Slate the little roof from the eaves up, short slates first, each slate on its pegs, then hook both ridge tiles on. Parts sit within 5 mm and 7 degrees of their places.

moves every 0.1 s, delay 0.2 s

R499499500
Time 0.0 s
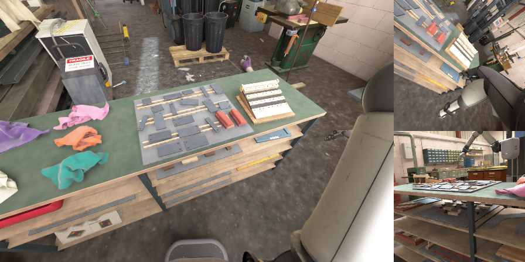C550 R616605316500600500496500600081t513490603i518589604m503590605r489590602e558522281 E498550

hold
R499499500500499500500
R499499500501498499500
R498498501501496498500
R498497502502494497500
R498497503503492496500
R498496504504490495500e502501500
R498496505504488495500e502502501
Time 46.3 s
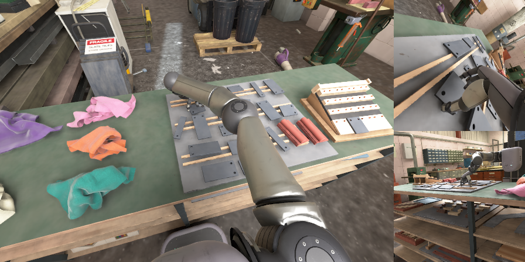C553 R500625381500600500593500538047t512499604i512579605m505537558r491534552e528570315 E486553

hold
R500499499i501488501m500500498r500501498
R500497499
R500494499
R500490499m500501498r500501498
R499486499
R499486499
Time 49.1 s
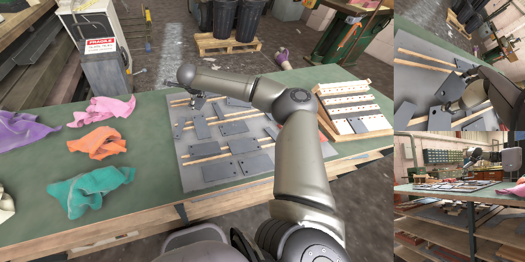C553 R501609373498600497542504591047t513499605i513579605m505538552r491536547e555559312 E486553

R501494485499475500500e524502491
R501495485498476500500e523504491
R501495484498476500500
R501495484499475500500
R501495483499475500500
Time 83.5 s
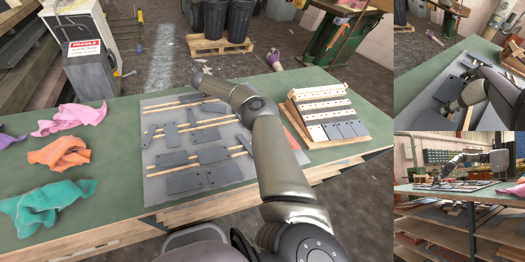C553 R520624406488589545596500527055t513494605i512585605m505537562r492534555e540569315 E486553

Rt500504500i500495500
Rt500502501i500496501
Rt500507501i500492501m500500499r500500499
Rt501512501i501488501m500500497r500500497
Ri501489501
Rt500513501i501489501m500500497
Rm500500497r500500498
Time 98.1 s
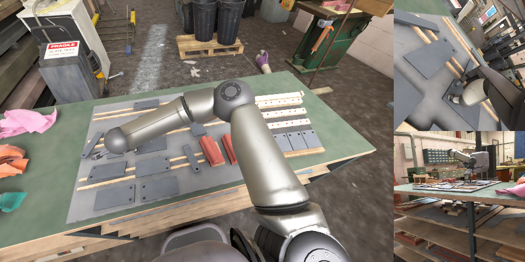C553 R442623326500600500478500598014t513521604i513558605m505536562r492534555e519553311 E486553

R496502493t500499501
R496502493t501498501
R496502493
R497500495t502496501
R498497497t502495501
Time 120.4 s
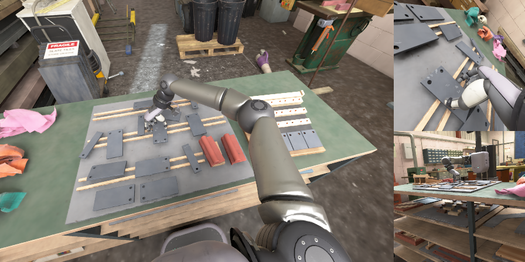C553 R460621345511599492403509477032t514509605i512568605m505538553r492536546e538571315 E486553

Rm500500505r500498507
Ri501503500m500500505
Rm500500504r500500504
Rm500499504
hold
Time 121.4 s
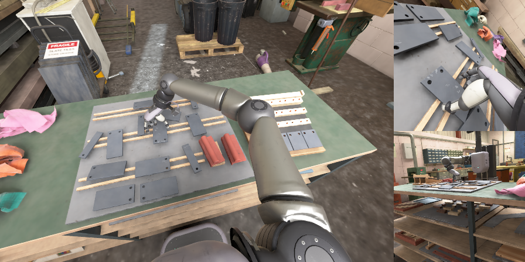C553 R460621345511599492403509477045t513500605i513579605m505536562r492534555e538571315 E486553

R500483499
R500483499
R499488499
R499493499
hold
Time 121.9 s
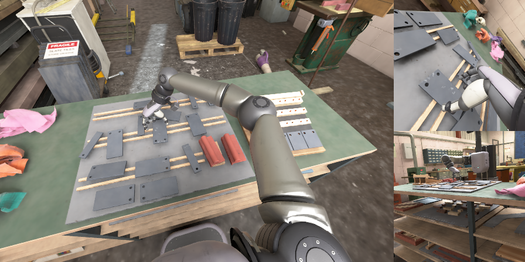C553 R460615345511599492403509477045t513500605i513579605m505536562r492534555e538568315 E486553

hold
R500499499
hold
R500498499501500501500
R501497499502499502500
R502497499503499505500
R504499499505499508500e520507499
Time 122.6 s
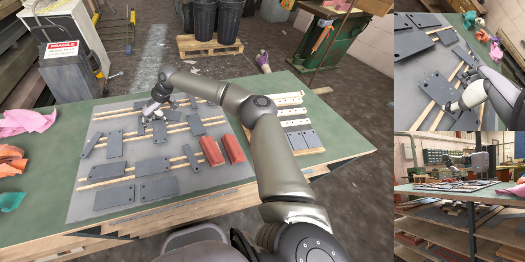C553 R460614345511599492403509477045t513500605i513579605m505536562r492534555e538567315 E486553

R505503499505499509500
R505508499505499508500
R502509499503499505500
hold
hold
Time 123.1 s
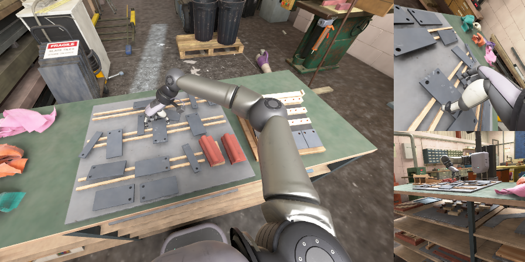C553 R461615345501600498403500476045t513500605i513579605m505536562r492534555e544569315 E486553

hold
hold
R501503499500503500500
R501506499500505500500
R502510499501506500500
R501511499
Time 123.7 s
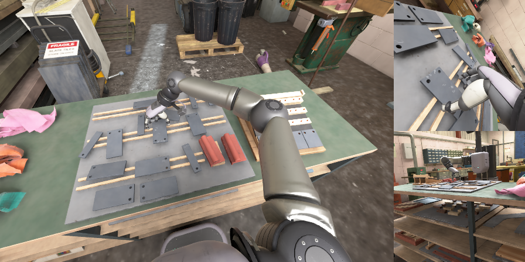C553 R461616346500600499403499476045t513500605i513579605m505536562r492534555e546570315 E486553

R500512499
R500511499
R499508499
R499506499
hold
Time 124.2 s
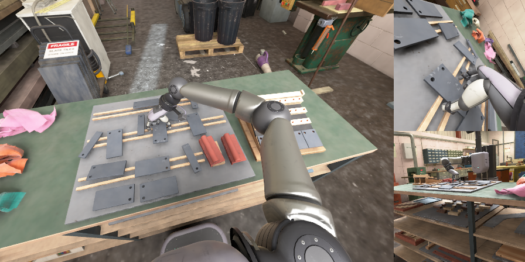C553 R462621346499600500402499481045t513500605i513579605m505536562r492534555e548571315 E486553

hold
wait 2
Rt500505500i500495500
hold
Ri500495500
Rt500504500i500495500
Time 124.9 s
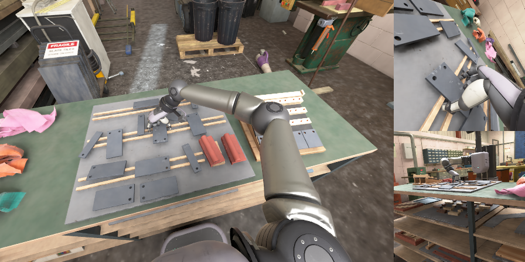C553 R462622346500600500402500481045t513500605i513578605m505536562r492534555e547572315 E486553

R500499499t500504500i500499500
hold
Ri500495500
Rt501510500i501486500m500500498r500500498
Rt501517499i501478498m500500497
Rt501520498i502479497r500500497
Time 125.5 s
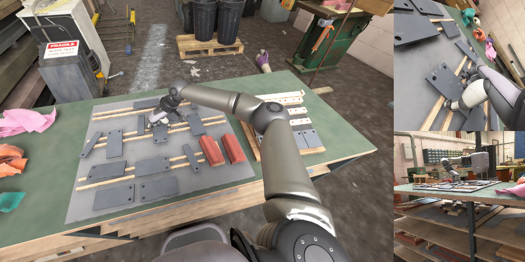C553 R462622346499600500402499481037t513506604i513574605m505536562r492534555e547572315 E486553

Rt501522498i502479497m500500497
Rm500500497r500500498
Rr500500498
Ri501480497m500500497r500500498
R499498499
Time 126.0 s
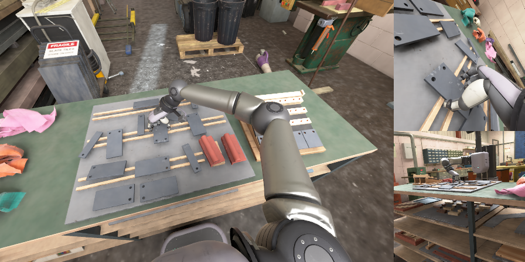C553 R462622346500600500402500481035t512506605i513570605m505537558r492534552e547572315 E486553

R500495499m500500498r500500498
R501489499
R503480498m500501498r500501498
R510472497e511490498
R521465496e522489495
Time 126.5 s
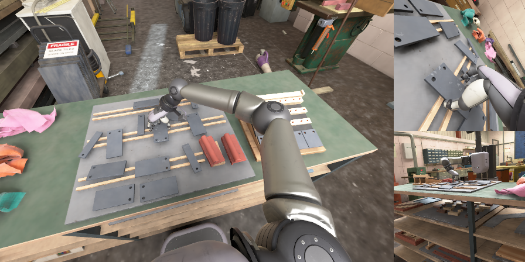C553 R462621345500600500402500481035t512506605i513570605m505537555r492534549e548572315 E486553

R535463495
R549464494t502522497r500501499
R561469492
R569475491
R575480491499501500500
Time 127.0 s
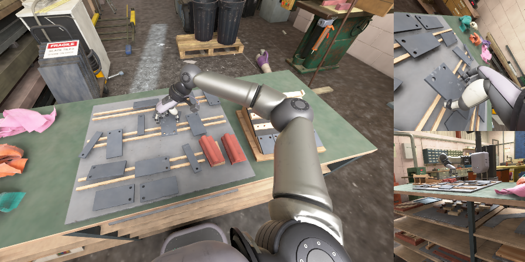C553 R475607344499600500402499481036t513506605i513570605m505538553r492535548e557567312 E486553

R577484490499502500500e556502466
R577487490499507500500e554504461
R576489490499515499500e553507455
R572491491499523499500
R566492492498531499500
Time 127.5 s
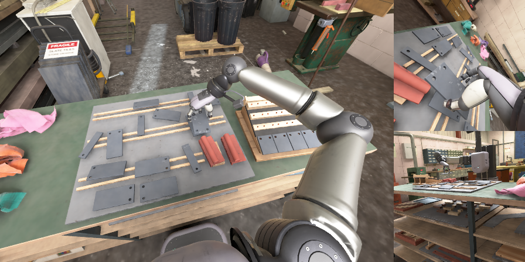C553 R506601341499600500401499486036t513506605i512570605m505538553r492536547e581566300 E486553

R559495493498535500500
R553495493498538500500
R550496494498539500500
R548496494498539500500
R547497495498539501500
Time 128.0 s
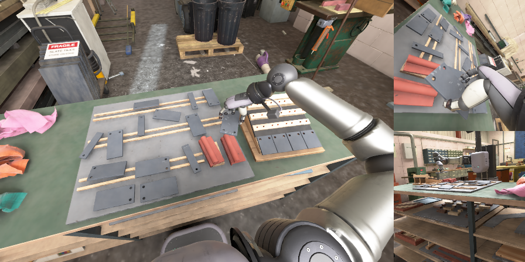C553 R532599338498600498405499532036t513506605i512570605m505538553r492536547e599569278 E486553

R546497495499540501500
R546498495499540501500t500521498
R545498495499540501500
R544499495499540501500
R544499495499540501500
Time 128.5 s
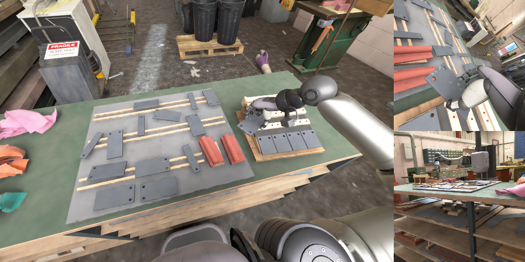C553 R552599336496600497438499578036t513506605i512570605m505538553r492536547e606572260 E486553

R543499495499540501500
R542500495499540501500
R540500496500541501500
R538501496500541501500
R536501496501541502500
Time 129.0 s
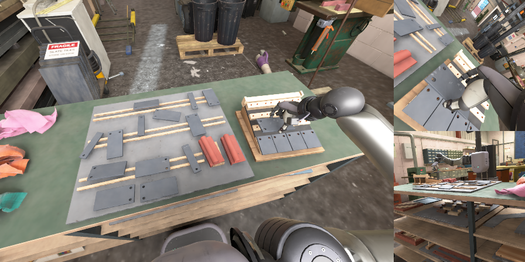C553 R570599334493600499491500600036t512506605i512570605m505538553r492536547e607575247 E486553

R535502497501541502500
R533503497501541501500
R531503497501541501500
R529504498501541501500
R526505498501541501500
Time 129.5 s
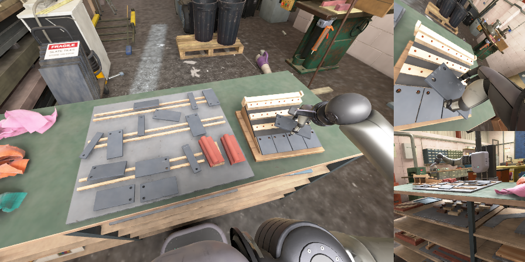C553 R586600333492600505548500588036t512506605i512570605m505538553r492536547e607575242 E486553

R525506499501541501500
R523508499501541500500
R521510500502539500500
R518513501502535500500
R514515502501528500500
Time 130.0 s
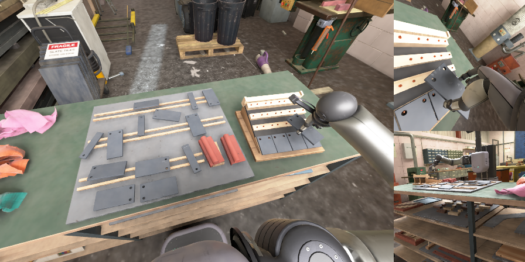C553 R597603332495599511589500546036t512506605i512570605m505538553r492536547e607574246 E486553

R510517502501519500500
R505515502500510500500
R502509501
hold
hold
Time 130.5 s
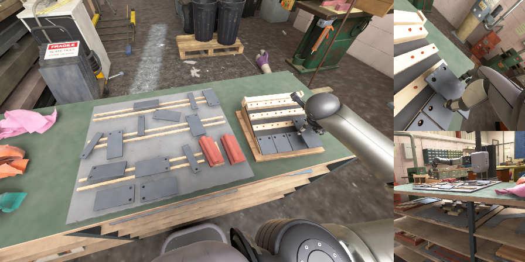C553 R603610333498599513599500515036t512506605i512570605m505538553r492536547e606573253 E486553

hold
hold
hold
R499498501
R498498501t502522497
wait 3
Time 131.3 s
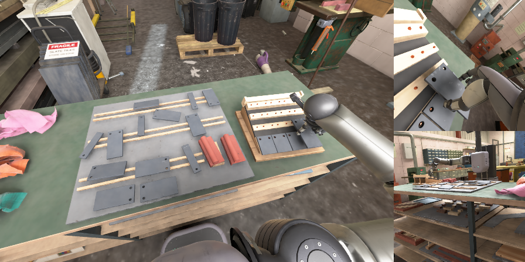C553 R602610334498599513599500515036t512506604i512570605m505538553r492536547e606573253 E486553

R499499502501501499500
R499501505501502498500
R499504505
R499507505
R499508503
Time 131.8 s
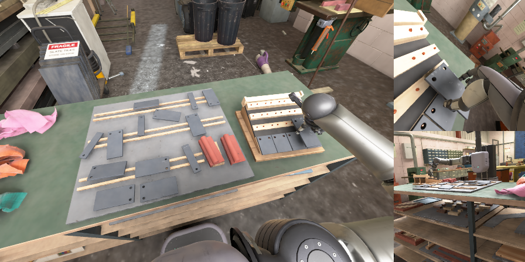C553 R602611335500599514599498514036t513506604i512570605m505538553r492536547e606573254 E486553

R499508502
R499506501
R499504501
hold
R499500500
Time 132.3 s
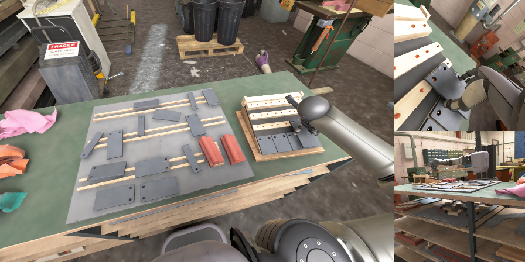C553 R602614336500599514599498513036t513506604i512570605m505538553r492536547e606573255 E486553

hold
hold
R499500500t501511500i501490500
Rt499500500i500499500
Rt500498500i500501500
Rt500497500i500502500
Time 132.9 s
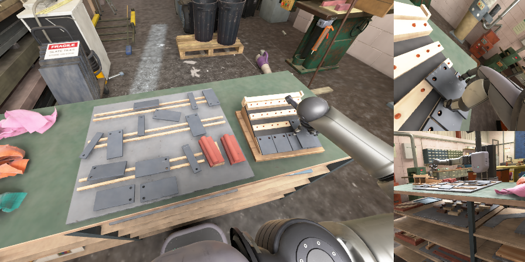C553 R602615336500599514599498513036t513506604i513571605m505538553r492536547e606573256 E486553

Rt500496500i500503500
Rt500494500i500506500m500499502r500499502
Rm500500505r500499504
R499499500t501496500m500499506r500499504
Rm500499506r500499505
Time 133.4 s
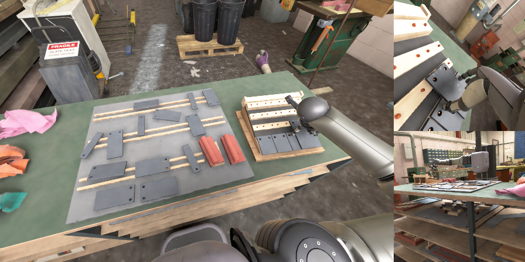C553 R602615336500599514599498513044t512500604i512577605m505537554r492535548e606573256 E486553

R499498499m500500505r500499504
R499496499t500502500r500499504
R499494499r500500502
R498489498
R498482497
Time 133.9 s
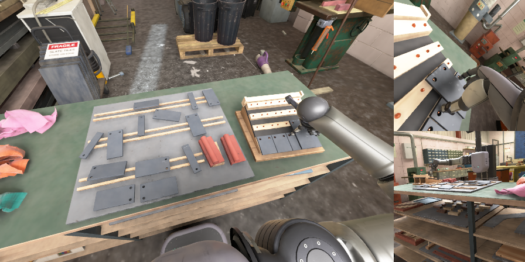C553 R602614336500599514599498513047t513498604i512579605m505537562r492533555e606573256 E486553

R493472499501500500500
R486464503
R475461512501499500500
R463463522502498500500
R454469531502497500500
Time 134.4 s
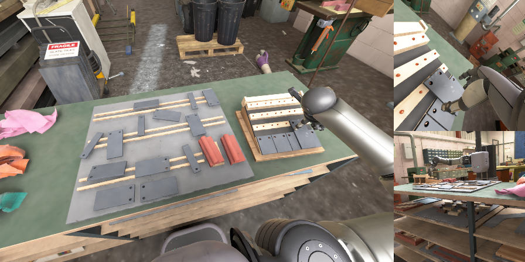C553 R600605336500599515599498513045t513500604i512579605m505537562r492534555e606573256 E486553

R448477536502497501500
R446484539502497501500e478492554
R446489541
R445493542502498500500
R445496542502498500500
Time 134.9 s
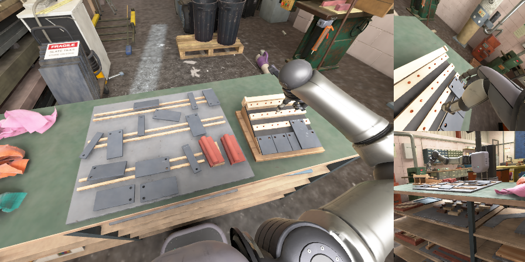C553 R579593351498598518598498517045t513500604i512579605m505537562r492534555e598568279 E486553

R445498542503498501500e462485544
R446499542503498501500e459480540
R446500542502498501500e455473536
R447501542502497500500e451476534
R447504542503497500500e448484532
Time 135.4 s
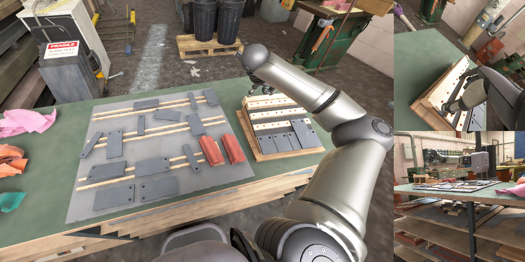C553 R556592369497598520598499520045t513500604i512579605m505537562r492534555e582562298 E486553

R448507542e445495530
R448510541503498501500e442502528
R448515541503497501500e439506524
R450522539503497501500e437512520
R453530536503497501500e436519516
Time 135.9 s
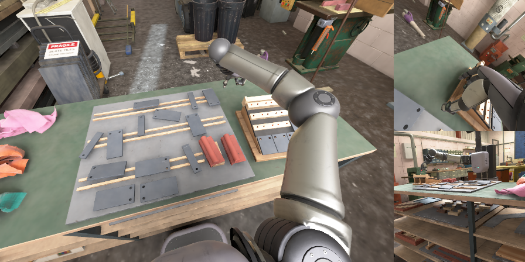C553 R537595386496597522597499522045t513500604i512579605m505537562r492534555e564558309 E486553

R462537530503497501500
R472542521
R484540513
R492533506
R496522502
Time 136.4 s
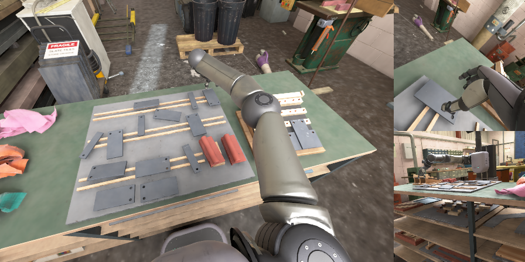C553 R521609399494597525597499526045t513500604i512579605m505537562r492534555e539565315 E486553

hold
R499504499
hold
hold
hold
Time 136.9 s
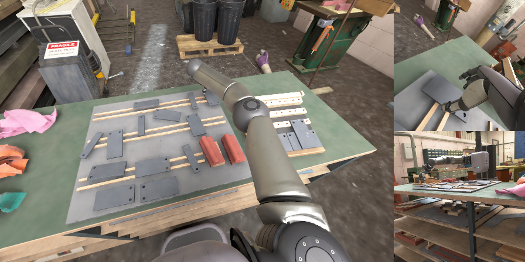C553 R519617400494596526597499526045t513500604i512579605m505537562r492534555e534570315 E486553

hold
hold
R500498498
hold
R500498498
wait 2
R497503497
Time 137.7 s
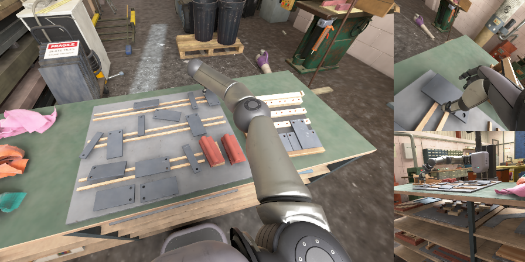C553 R519617400494597525596499526045t513500604i512579605m505537562r492534555e535570315 E486553

R496507496
R496511496
R497511497
R498511498
R499511499
R500509499
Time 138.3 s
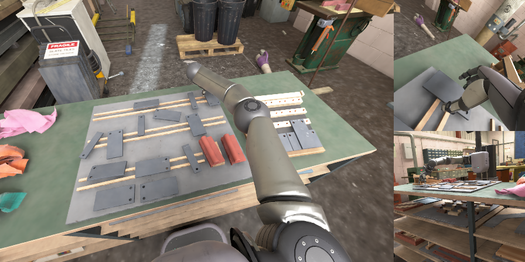C553 R518620399494596526596499526045t513500604i512579605m505537562r492534555e535571315 E486553

R500506499
hold
hold
hold
R499499499t500504500i500496500
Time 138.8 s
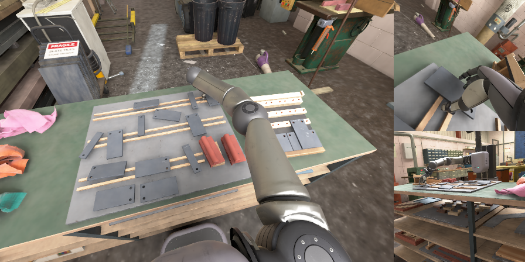C553 R518624399494596526597499526045t513500604i512579605m505537562r492534555e535573315 E486553

Rt500505500
Rt500505500i500495500
Rt500505500i500496500
Rt500504500i500495500
Rt500501500i501500500
Rt500506500i500493500
Rt501514499i501485499m500500497r500500498
Rt501520498i501479498
Rt501520498r500500497
